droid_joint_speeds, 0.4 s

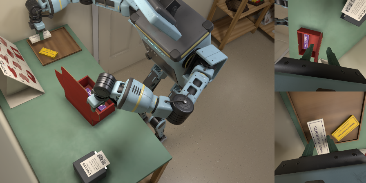R joints 102 69 -78 64 -94 87 -3, 510 -613 897, 1 0 -100, 4 100 0, 41. L joints 128 26 -85 78 -75 92 -30, 570 102 1081, 2 -20 -98, 100 10 0, 44. Torso joints 415. Base. Camera 934 648 2128, -43 -39 -81, -77 63 11

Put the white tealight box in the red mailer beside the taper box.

[0.04, 0.04, 0.07, 0.84, -0.04, 0.14, -0.16, 0.69, 0.00, 0.00, 0.00, 0.00, 0.00, 0.00, 0.00, 0.60, 0.000, 0.000, 0.000, 0.000]
